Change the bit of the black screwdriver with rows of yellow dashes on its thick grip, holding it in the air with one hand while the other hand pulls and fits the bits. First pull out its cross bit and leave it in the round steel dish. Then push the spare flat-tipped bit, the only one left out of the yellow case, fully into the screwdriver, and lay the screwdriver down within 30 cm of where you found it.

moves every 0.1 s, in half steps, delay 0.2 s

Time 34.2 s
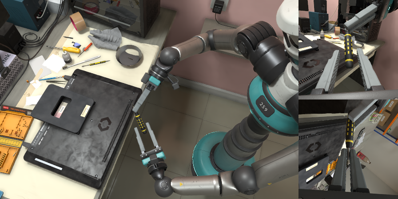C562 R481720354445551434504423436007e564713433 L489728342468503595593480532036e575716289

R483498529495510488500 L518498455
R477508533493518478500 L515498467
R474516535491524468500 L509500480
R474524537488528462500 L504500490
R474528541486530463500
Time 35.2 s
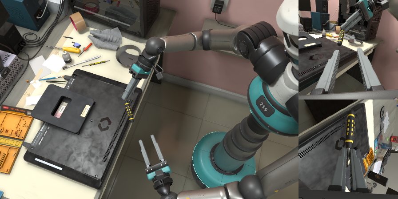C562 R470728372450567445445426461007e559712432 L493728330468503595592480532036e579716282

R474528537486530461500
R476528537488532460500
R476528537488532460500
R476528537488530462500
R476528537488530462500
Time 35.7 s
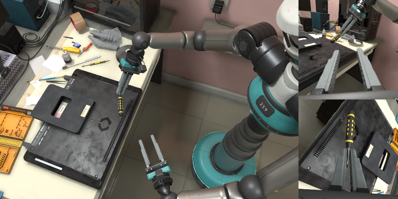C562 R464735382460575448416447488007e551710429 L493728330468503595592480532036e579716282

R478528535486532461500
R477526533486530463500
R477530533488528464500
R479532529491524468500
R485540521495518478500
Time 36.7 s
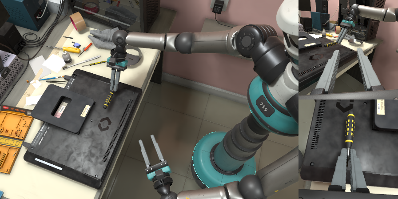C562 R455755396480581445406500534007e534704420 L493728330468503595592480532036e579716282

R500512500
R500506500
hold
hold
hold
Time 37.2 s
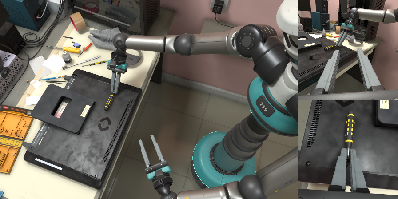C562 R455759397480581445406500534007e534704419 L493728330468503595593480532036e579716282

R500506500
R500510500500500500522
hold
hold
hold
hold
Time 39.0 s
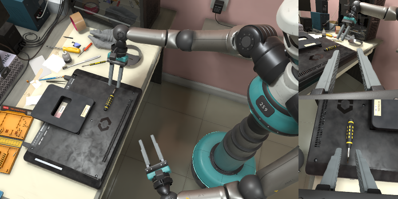C562 R456747400480581446406500534029e535703423 L493728330468503595593480532036e579716282

R505456514
R502472508
R502488504
hold
hold
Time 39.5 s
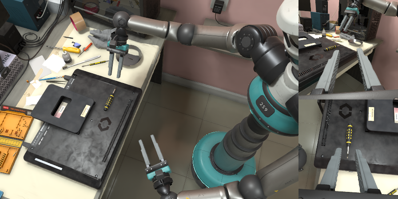C562 R457735403480581445406500535029e536699427 L493728330468503595593480532036e579716282

hold
hold
hold
hold
hold
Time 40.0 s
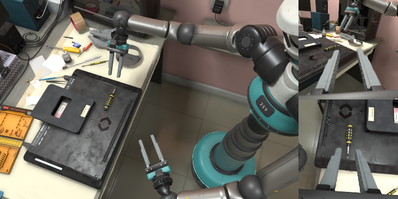C562 R458735403480581445406500535029e536699428 L493728330468503595593480532036e579716282

hold
hold
hold
hold
hold
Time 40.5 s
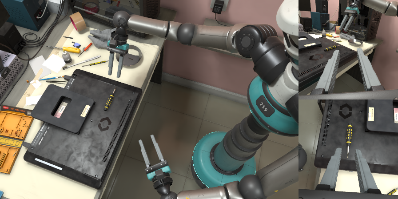C562 R458735403480581445406500535029e536699428 L493728330468503595593480532036e579716282

done
